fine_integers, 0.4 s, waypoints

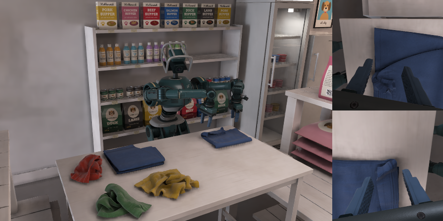R 498 -50 1015, -10 -6 -99, -98 -17 11, 50. L 517 184 1015, -10 8 -99, 96 -26 -11, 50. Base. Camera 1936 -1174 1723, -82 47 -33, 50 87 1
49793,-4956,101522,23215,-19402,-597,4989,51683,18426,101530,-24010,-18275,407,5013,0,0,0

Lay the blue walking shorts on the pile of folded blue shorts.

51235,-4376,101049,20882,-21921,-1788,5043,53060,18796,101020,-21767,-20896,1488,5013,34,-3,0
